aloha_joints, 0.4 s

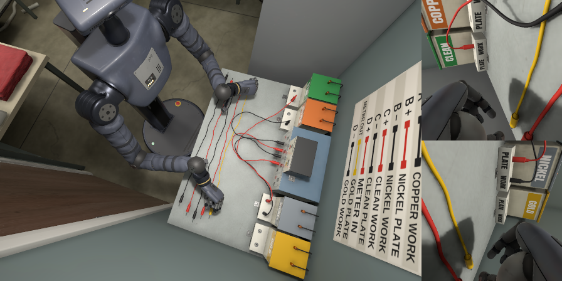R joints 13 18 -15 107 -28 -75 -15, 566 -351 46, 17 -80 -58, 98 20 0, 11, tips 15 28 125, 15 65 126, 6 43 74, -10 40 66, -21 39 60. L joints 15 18 -37 115 -43 -112 7, 450 283 46, -16 80 -58, -98 -19 0, 12, tips 15 -28 124, 15 -66 125, 7 -44 74, -10 -40 66, -21 -39 60. Torso joints 664. Base. Camera 573 -275 975, -17 20 -97, 88 48 -5
[0.255, 0.314, -0.645, 2.004, -0.759, -1.959, 0.114, 0.12, 0.015, -0.028, 0.124, 0.015, -0.066, 0.125, 0.007, -0.044, 0.074, -0.010, -0.040, 0.066, -0.021, -0.039, 0.060, 0.225, 0.318, -0.265, 1.875, -0.482, -1.310, -0.254, 0.12, 0.015, 0.028, 0.125, 0.015, 0.065, 0.126, 0.006, 0.043, 0.074, -0.010, 0.040, 0.066, -0.021, 0.039, 0.060, 0.664, 0.000, 0.000, 0.000]

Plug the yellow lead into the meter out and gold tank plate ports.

[0.235, 0.313, -0.631, 1.997, -0.764, -1.935, 0.121, 0.12, 0.015, -0.027, 0.124, 0.015, -0.066, 0.125, 0.007, -0.044, 0.074, -0.010, -0.040, 0.066, -0.021, -0.039, 0.059, 0.216, 0.322, -0.263, 1.863, -0.483, -1.291, -0.245, 0.12, 0.015, 0.028, 0.125, 0.015, 0.065, 0.126, 0.006, 0.043, 0.074, -0.010, 0.040, 0.066, -0.021, 0.039, 0.059, 0.664, 0.000, 0.000, 0.000]
